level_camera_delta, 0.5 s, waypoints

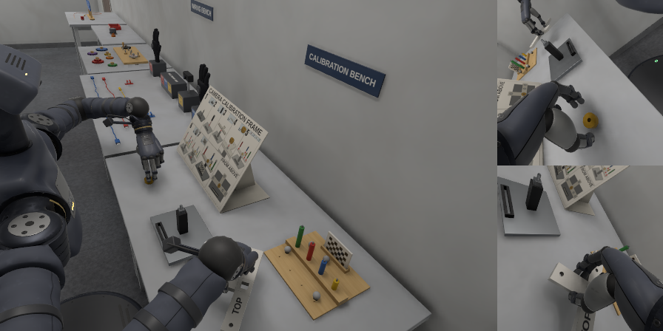R 2 602 436, 0 100 0, 29 0 96, 27, tips 15 24 124, 24 66 125, 6 67 125, -10 42 57, -22 42 52. L -300 640 875, 0 100 0, -51 0 86, 56, tips 15 -12 124, 24 -82 125, 6 -83 125, -10 -40 66, -21 -39 60. Base. Camera 683, 4 55 83, 100 -8 0

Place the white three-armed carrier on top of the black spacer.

R472470556501570500486t505543480i497478492m499478490r500500500l501499501 L500500500500500500501t500500500i500500500m500500500r500500501l500500500 B500500500
